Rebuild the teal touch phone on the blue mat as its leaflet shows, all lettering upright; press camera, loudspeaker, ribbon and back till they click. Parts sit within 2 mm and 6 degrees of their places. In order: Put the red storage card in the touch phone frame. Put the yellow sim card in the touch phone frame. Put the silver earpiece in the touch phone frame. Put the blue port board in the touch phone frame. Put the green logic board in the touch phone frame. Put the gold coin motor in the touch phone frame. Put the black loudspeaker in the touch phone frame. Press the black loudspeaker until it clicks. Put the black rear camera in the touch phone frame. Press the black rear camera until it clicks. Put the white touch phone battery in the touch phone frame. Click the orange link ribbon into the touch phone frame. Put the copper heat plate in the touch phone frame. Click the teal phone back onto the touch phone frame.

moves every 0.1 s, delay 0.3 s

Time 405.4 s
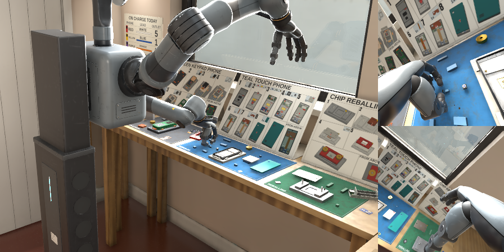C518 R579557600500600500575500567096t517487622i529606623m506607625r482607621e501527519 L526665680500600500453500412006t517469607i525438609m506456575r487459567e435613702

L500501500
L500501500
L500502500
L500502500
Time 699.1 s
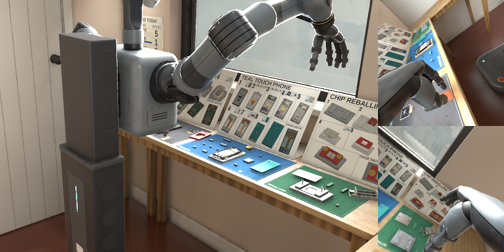C518 R605557579500600500576500565096t517487622i529606623m506607625r482607621e524527501 L478659702497600502423497564005t515469623i525439625m506456574r487460566e395555703

Li500501499
Lt501499500
Li500501500
hold
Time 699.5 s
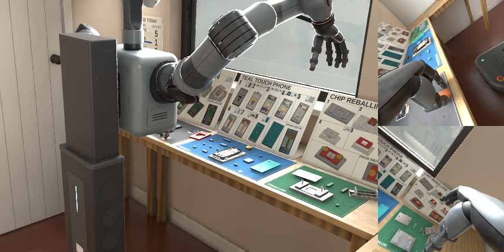C518 R605557579500600500576500565096t517487622i529606623m506607625r482607621e524527501 L478661701497600503424496564006t516469623i525438625m506456575r487460567e396556704

L500501500
hold
L500502500
hold
L500502500
hold
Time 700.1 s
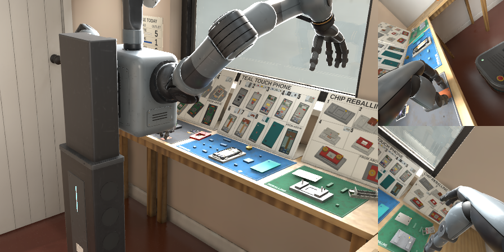C518 R605557579500600500576500565096t517487622i529606623m506607625r482607621e524527501 L478661701497600503424496564005t517469623i525439625m506456575r487460567e397556704

L500500500
hold
hold
hold
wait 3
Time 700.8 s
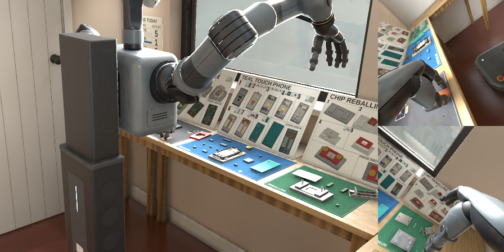C518 R605557579500600500576500565096t517487622i529606623m506607625r482607621e524527501 L478662701497600503424496564004t517469623i525439625m506456575r487460567e397557704

L499501500499500499500
hold
hold
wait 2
Li500500499
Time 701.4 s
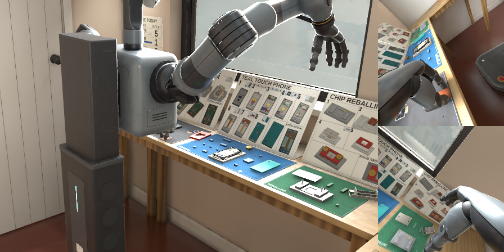C518 R605557579500600500576500565096t517487622i529606623m506607625r482607621e524527501 L478662701498600502424497564004t517469623i525439625m506456575r487460567e397557704

L500501501499500499500
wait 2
L500500500t500499500i500499500
Lt501492498i500506498m500500498r500500498
Lt501487496i499512496m500500497r500500497
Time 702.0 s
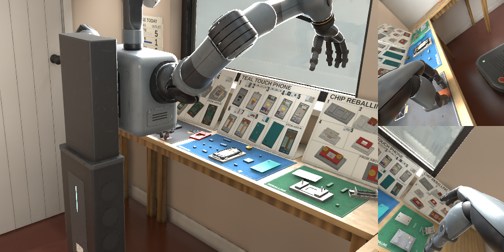C518 R605557579500600500576500565096t517487622i529606623m506607625r482607621e524527501 L478662702499600501423499564004t517469623i525439624m506456575r487460567e397557704

L500501500t500491497i499508497m500500497r500500497
Lt500497500i500502500m500500497r500500497
Lt499505503i500495503m500500503r500500503
Lt499504503i500496503
Lt499502502i500499502
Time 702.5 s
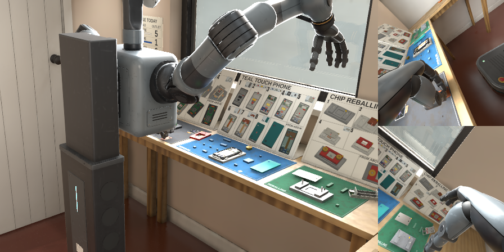C518 R605557579500600500576500565096t517487622i529606623m506607625r482607621e524527501 L478662702499600501423499564000t517459621i524447621m506456572r487460564e397557704

Lt500499501i500501501
L500500500t500497501i500502501
Lt500496500i500503500
Lt500498500i500504500
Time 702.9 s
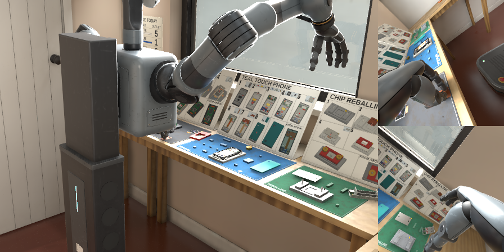C518 R605557579500600500576500565096t517487622i529606623m506607625r482607621e524527501 L478662701499600501423499564000t517461623i524445624m506456575r487460567e397557704

Lt501495498i500505498m500500499r500500499
Lt501491497i499509497m500500497r500500497
Lt501493498i500505498
L500498501m500500497r500500497
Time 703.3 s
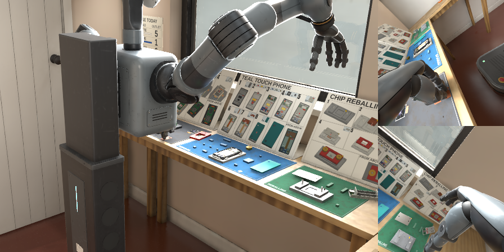C518 R605557579500600500576500565096t517487622i529606623m506607625r482607621e524527501 L478662701499600501423499564000t517459624i524447625m506456575r487460567e397557704

L500496501m500500497r500500497
L501494503m500500497r500500497
L502493505500499499500m500500497r500500497
L502494508499498499500m500500497r500499498
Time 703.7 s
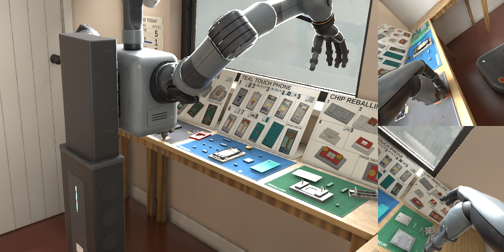C518 R605557579500600500576500565096t517487622i529606623m506607625r482607621e524527501 L478662702499600501423499564000t516458623i524448625m506456572r487460564e396557704

L501495508499498499500
L501497505
hold
Lt501496499i500504499
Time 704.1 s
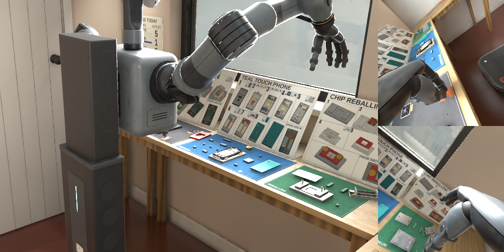C518 R605557579500600500576500565096t517487622i529606623m506607625r482607621e524527501 L478659704500600500423500563000t516458623i524448625m506456568r487459560e396556703

Lm500500501r500500501
Lt501497499i500503499
Lt501505501i501493501m500500502
Lt500523503i503473504m500500503r500500501
Lt500533503i504459502m500500505r500501503
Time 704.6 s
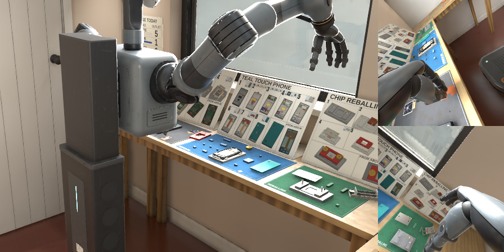C518 R605557579500600500576500565096t517487622i529606623m506607625r482607621e524527501 L479658705500600500422500563000t516458624i524447625m506456567r487459560e396556703

Lt501538500i504458497m500500506r500501505
Lt501534495r500501505
Lt500523495i501487496
hold
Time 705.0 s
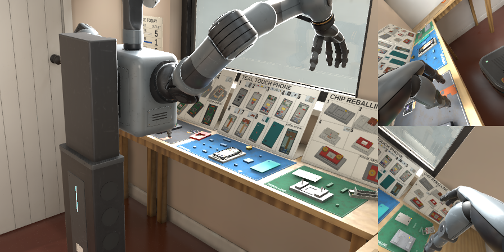C518 R605557579500600500576500565096t517487622i529606623m506607625r482607621e524527501 L479658705500600500422500563032t516484627i527414628m506456572r487459563e396556703

hold
hold
Lt500498501i500498500
Lt500488502i500504500
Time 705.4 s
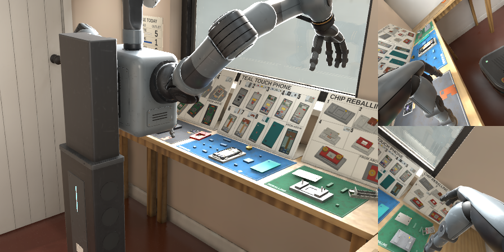C518 R605557579500600500576500565096t517487622i529606623m506607625r482607621e524527501 L479658705500600500422500563068t517512622i529399625m506456575r487460567e396556703

Lt500484500i499510500
Lt500488500i499512498
Lt500494500i499511493
Li499511487
Lt500499496i499511487
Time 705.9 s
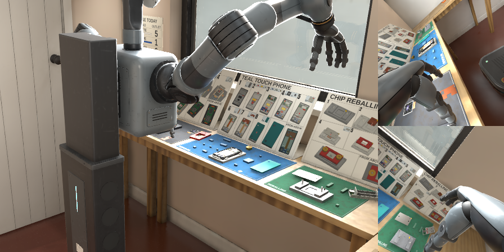C518 R605557579500600500576500565096t517487622i529606623m506607625r482607621e524527501 L479658705500600500422500563057t516504623i528404625m506456575r487460567e396556703

Lt500494491i499510491
Lt500488485i499510497
Lt500490487i500503499
Lt500491492i499503499
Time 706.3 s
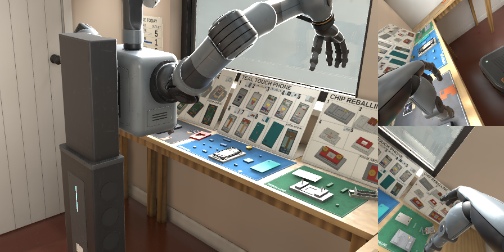C518 R605557579500600500576500565096t517487622i529606623m506607625r482607621e524527501 L479658705500600500422500563041t517496623i527421613m506456575r487460567e396556703

Lt500496499
Lt500496500i499508498m500500498r500500499
Lt500498499i500501500m500499500r500499500
Li500501500m500500501
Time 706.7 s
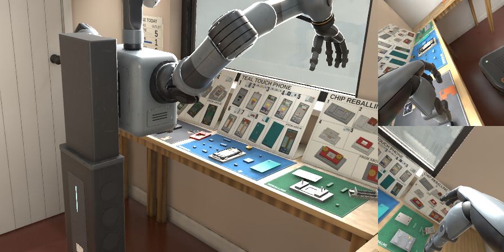C518 R605557579500600500576500565096t517487622i529606623m506607625r482607621e524527501 L479658705500600500422500563024t517483608i526429609m506456575r487460567e396556703

Lt501491497i500505498m500500499r500500498
Lt500498500i500498501m500501500r500501500
hold
Lt500502501m500500501r500500501
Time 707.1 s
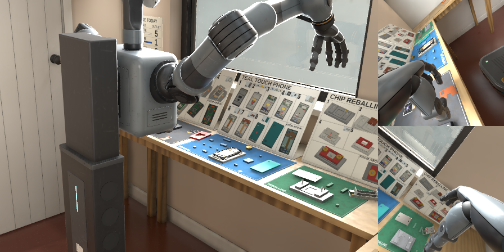C518 R605557579500600500576500565096t517487622i529606623m506607625r482607621e524527501 L479658705500600500422500563019t517480608i526432608m506456575r487459566e396556703

hold
hold
hold
hold
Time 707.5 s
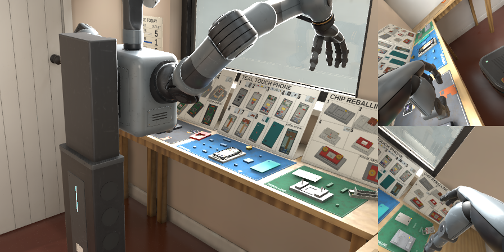C518 R605557579500600500576500565096t517487622i529606623m506607625r482607621e524527501 L479658705500600500422500563017t517477607i526430609m506456575r487460566e396556703

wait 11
L499504498
L499508495
L499513493
L499515493
L499513495
L499509497
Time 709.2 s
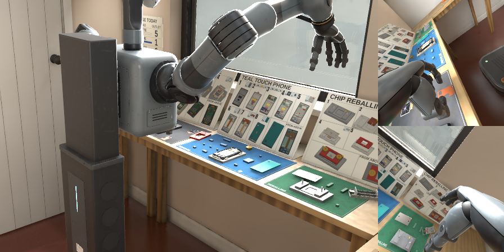C518 R605557579500600500576500565096t517487622i529606623m506607625r482607621e524527501 L478661704500600500422500563017t518477607i526430609m506456575r487460566e396556703

hold
L500501500
hold
hold
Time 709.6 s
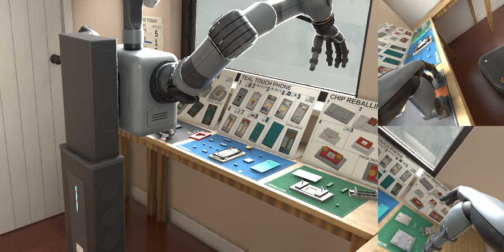C518 R605557579500600500576500565096t517487622i529606623m506607625r482607621e524527501 L478666702500600500422500563017t518477607i526430609m506456575r487460566e397559704

hold
L500501500
L500501500500500501500
L500501500
L500501500
L500502500
hold
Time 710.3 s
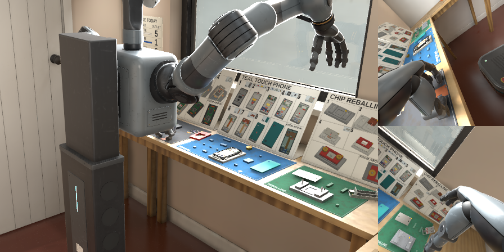C518 R605557579500600500576500565096t517487622i529606623m506607625r482607621e524527501 L478666702500600500422500563017t518477607i526430609m506456575r487460566e398559705

L500500500
hold
hold
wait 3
L499501501
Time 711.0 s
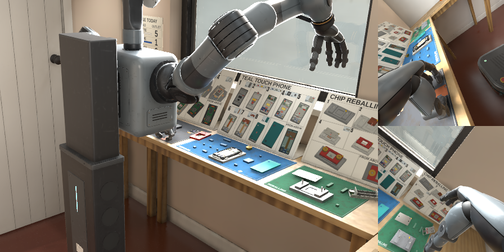C518 R605557579500600500576500565096t517487622i529606623m506607625r482607621e524527501 L478666702499600500422500563017t518477607i526431609m506456575r487460566e398559705

L499501501499500499500
hold
L500501500
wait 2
Lt500495500i500505500
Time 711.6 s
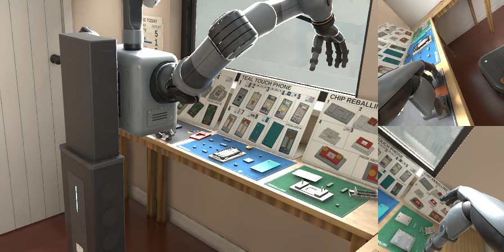C518 R605557579500600500576500565096t517487622i529606623m506607625r482607621e524527501 L478666702500600499422501563017t518477607i526430609m506456575r487460566e398559705

hold
Li500505500
Li500505500
L500501500i500505500
Lt500503500i500501500
Lt500500499i500502499m500500498r500500499
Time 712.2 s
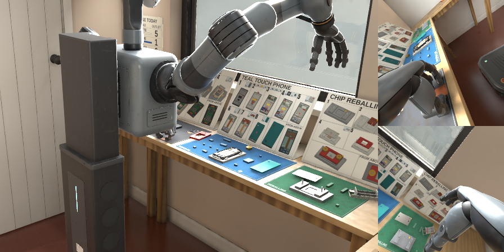C518 R605557579500600500576500565096t517487622i529606623m506607625r482607621e524527501 L478667702500600499422501563010t518472607i526435609m506456575r487460566e398560705

Lt500498499i500502498m500500497r500500497
Lt500496499i500504498m500500497
Li500504499m500500497r500500497
Lm500500497r500500497
Lm500500497r500500497
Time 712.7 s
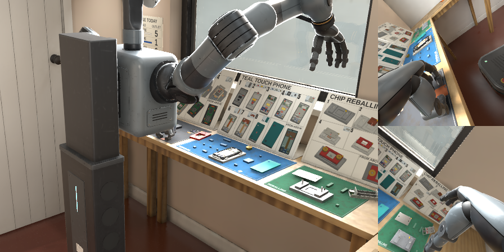C518 R605557579500600500576500565096t517487622i529606623m506607625r482607621e524527501 L478667702500600499422501563010t518473607i525437608m506456573r487460565e398560705

Lm500500497r500500497
hold
Lm500500497r500499498
hold
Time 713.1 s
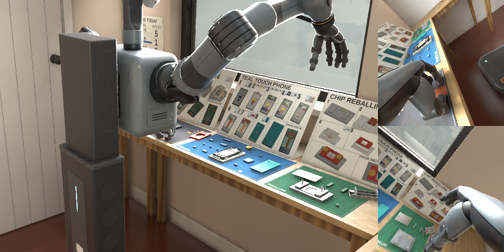C518 R605557579500600500576500565096t517487622i529606623m506607625r482607621e524527501 L478667702500600499422501563009t517472607i525437609m506456569r487460561e398560705

hold
L500500499
L500498499
L500495499
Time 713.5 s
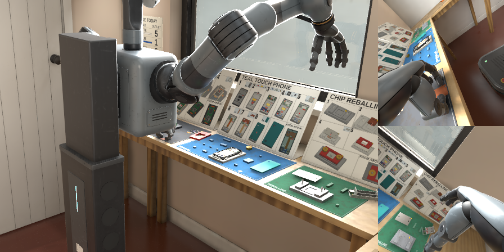C518 R605557579500600500576500565096t517487622i529606623m506607625r482607621e524527501 L478666702500600499422501563009t517472607i525437609m506456566r487459558e398560705

L500493500
L500492500
L500491500
L500490500
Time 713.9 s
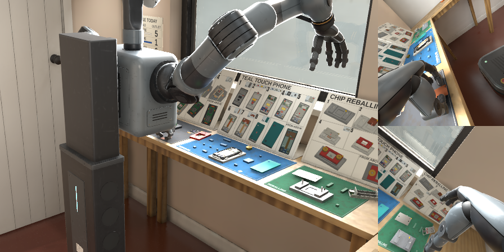C518 R605557579500600500576500565096t517487622i529606623m506607625r482607621e524527501 L478665702500600499422501563009t517472607i525437609m506456566r487459558e397559704

L500491500
L500494500
hold
hold
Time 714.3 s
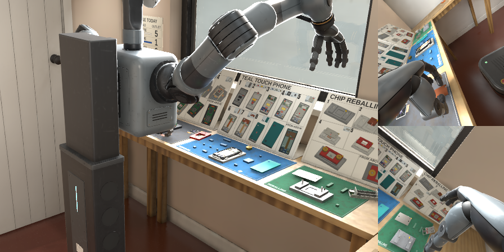C518 R605557579500600500576500565096t517487622i529606623m506607625r482607621e524527501 L478661702500600499422501563009t517472607i525437609m506456566r487459558e396557703

hold
L507495497500496500500
L515489494500491500500
L524484490501485500500
L532483487501481500500
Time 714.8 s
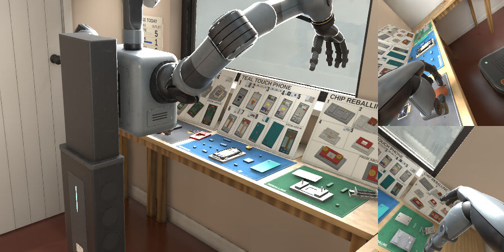C518 R605557579500600500576500565096t517487622i529606623m506607625r482607621e524527501 L478660702500600499422501563009t517472607i525437609m506456566r487459558e395556703

L534488485500481499500
L532495484500482499500
L530499483500482499500
L533499481499481499500e508534507
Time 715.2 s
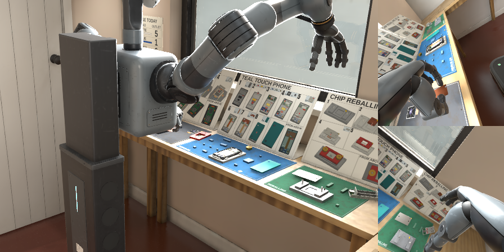C518 R605557579500600500576500565096t517487622i529606623m506607625r482607621e524527501 L488655698500600500411500545009t517472607i525437609m506456566r487459558e396555703

Re500500500 L537499480500479498500e512544507
L539500479500476498500e521548506
L541500477501475498500e529548505
L541500476501474498500
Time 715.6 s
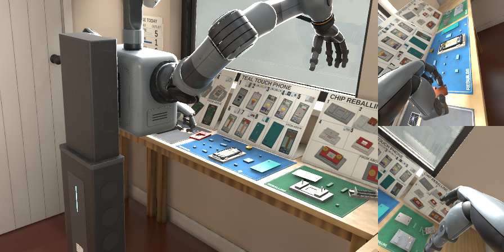C518 R605557579500600500576500565096t517487622i529606623m506607625r482607621e524527501 L502653691499600499402500520009t517472607i525437609m506456566r487459558e400564706

L541499474500474499500
L540500473500475499500
L540500473501475499500
L539501472501474500500e561535481
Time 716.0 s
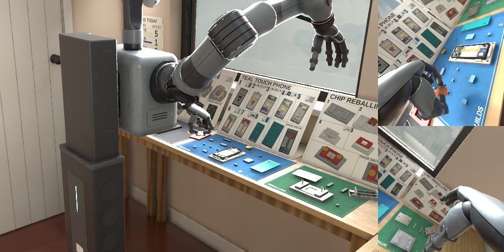C518 R605557579500600500576500565096t517487622i529606623m506607625r482607621e524527501 L519653682501600500401501484009t517472607i525437609m506456566r487459558e412584709

L538502470501474500500e563528475
L535508471501476500500e557525470
L530515474501479500500e549522467
L522516480501484500500
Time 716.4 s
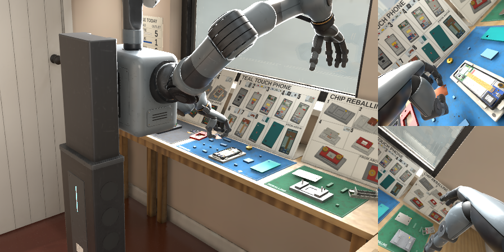C518 R605557579500600500576500565096t517487622i529606623m506607625r482607621e524527501 L537653671501600500414501448009t517472607i525437609m506456566r487459558e436601704

L514511487501490500500
L506506494500495499500
hold
L500501500
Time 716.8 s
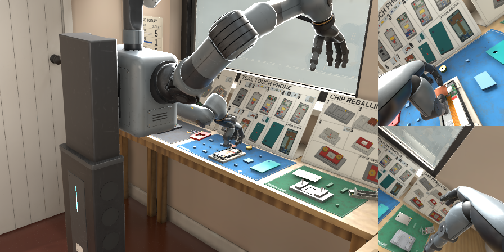C518 R606558579500600500576500565096t517487622i529606623m506607625r482607621e524527501 L550658661501600502434502424009t517472607i525437609m506456566r487459558e457611691

hold
hold
hold
L499501500499500500500
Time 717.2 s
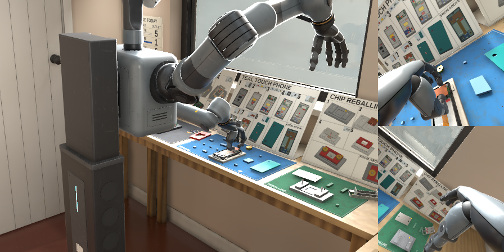C518 R605557579500600500576500565096t517487622i529606623m506607625r482607621e524527501 L552660659502600502438502422009t517472607i525437609m506456566r487459558e460612689

L499503501
L499504501498501500500
L500503501
L500502500
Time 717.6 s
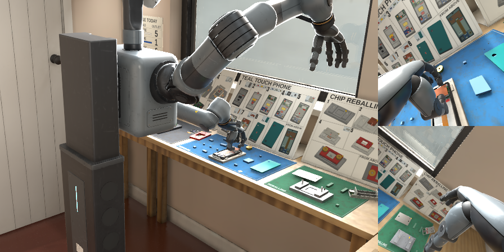C518 R606557579500600500576500565096t517487622i529606623m506607625r482607621e524527501 L552660659502600501438502422009t517472607i525437609m506456566r487459558e459612689

hold
hold
hold
Lt502498499i500505497m500499499r500499499
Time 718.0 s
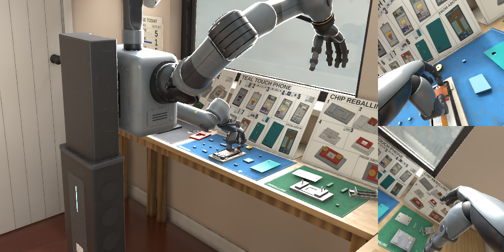C518 R605557579500600500576500565096t517487622i529606623m506607625r482607621e524527501 L552662659502600499437501422009t517472607i525437609m506456566r487459558e458612689

hold
L500501501
hold
L500501500t500496499i500504499
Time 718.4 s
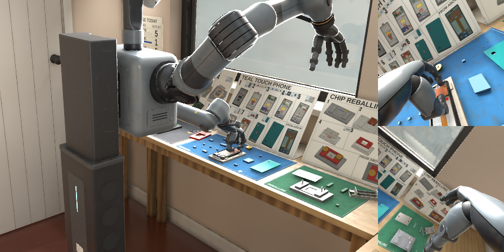C518 R605557579500600500576500565096t517487622i529606623m506607625r482607621e524527501 L552662659502600499437501422010t518472608i525437609m506456565r487458558e458612689

L500501500i500502501
Lt498499501i500500502m500501510r500502509
Lt499497501i500503502
Lt499496501i500503501
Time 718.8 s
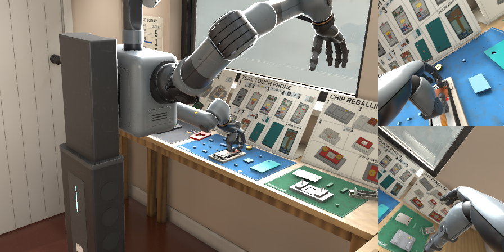C518 R605557579500600500576500565096t517487622i529606623m506607625r482607621e524527501 L552662659502600499437501422005t519470607i525442607m506455565r487458557e458613689

Lt500495500i500504500
L500500500t500496500i500505500
L499495500t500496500
L497488501t500497500i500503500
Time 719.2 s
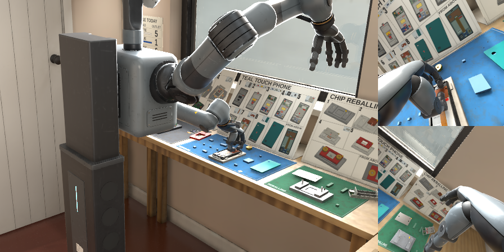C518 R605557579500600500576500565096t517487622i529606623m506607625r482607621e524527501 L552662660502600499437501422000t517466608i525444609m506456574r487460566e458613689

L492479502t500496500
L486472503t500496500i500501500
L486475503t500500499
L488483503t501497498i500504498m500500498r500500499
